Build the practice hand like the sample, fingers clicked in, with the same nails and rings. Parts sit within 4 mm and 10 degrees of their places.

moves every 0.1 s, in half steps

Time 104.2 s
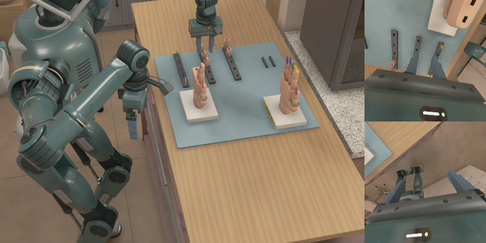C545 R472753505500600499485499401110e420731462 L520799639500600499402500480032e473737698

L514568589
L510564577
L508556561
L505546536e492514510
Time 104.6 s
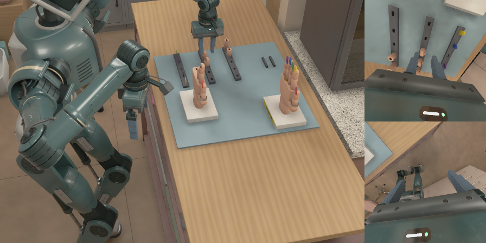C545 R472753505500600499485499401110e420731462 L523813656500600499402500480032e467745705

L503540514503500499500e503506499
L501530503
L500520500
L500510500
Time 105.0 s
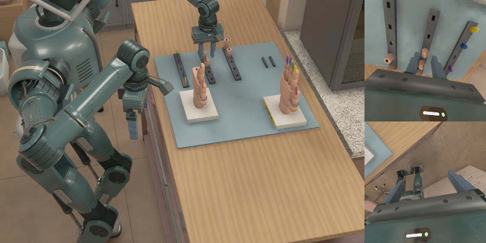C545 R472753504500600499485499401110e420731462 L523820658501600500402501480032e467746705

hold
hold
hold
hold
L500504500
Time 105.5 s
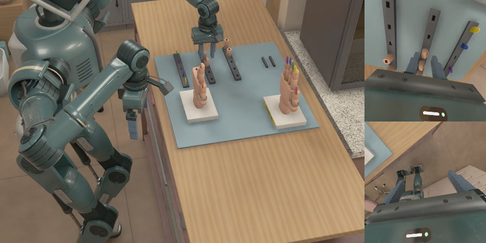C545 R472753505500600499485499401110e420731462 L523820658501600500402501480032e467746705

L500512500
L500526500
L501534498
L501528498
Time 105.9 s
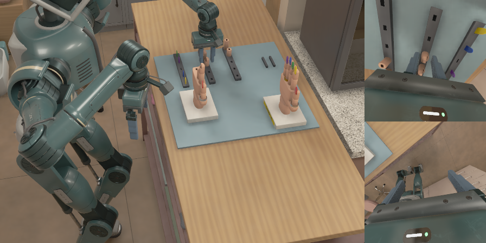C545 R472753505500600499485499401110e420731462 L523826658501600500402501480032e468748705

L500518500
hold
hold
L500500500500502500468
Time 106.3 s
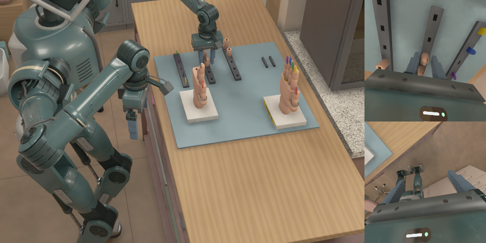C545 R472753505500600499485499401110e420731462 L523827658501600500402501480031e469749704

hold
hold
hold
hold
